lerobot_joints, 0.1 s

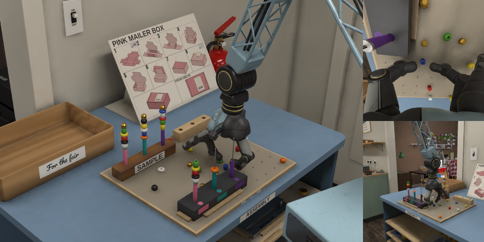R joints 1 44 6 114 -8 19 -13, 664 41 37, 5 3 -100, 92 39 6, 28, tips 0 -27 158, 30 125 157, 0 24 160, -30 125 157. Torso joints 617. Camera -453 796 919, 77 -42 -49, -47 -88 1
{"j1.pos": 1.3, "j2.pos": 44.2, "j3.pos": 5.6, "j4.pos": 114.1, "j5.pos": -8.0, "j6.pos": 18.9, "j7.pos": -13.0, "grip.pos": 18, "thumb_x.pos": 0.0, "thumb_y.pos": -26.6, "thumb_z.pos": 157.6, "index_x.pos": 30.3, "index_y.pos": 125.0, "index_z.pos": 156.5, "middle_x.pos": 0.0, "middle_y.pos": 24.4, "middle_z.pos": 160.3, "ring_x.pos": -30.3, "ring_y.pos": 124.5, "ring_z.pos": 156.9, "t1.pos": 616.6}

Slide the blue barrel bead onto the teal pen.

{"j1.pos": 1.2, "j2.pos": 44.9, "j3.pos": 5.5, "j4.pos": 113.9, "j5.pos": -8.1, "j6.pos": 18.4, "j7.pos": -13.0, "grip.pos": 18, "thumb_x.pos": 0.0, "thumb_y.pos": -26.9, "thumb_z.pos": 157.7, "index_x.pos": 30.3, "index_y.pos": 124.9, "index_z.pos": 156.6, "middle_x.pos": 0.0, "middle_y.pos": 24.4, "middle_z.pos": 160.2, "ring_x.pos": -30.3, "ring_y.pos": 124.6, "ring_z.pos": 156.8, "t1.pos": 616.5}
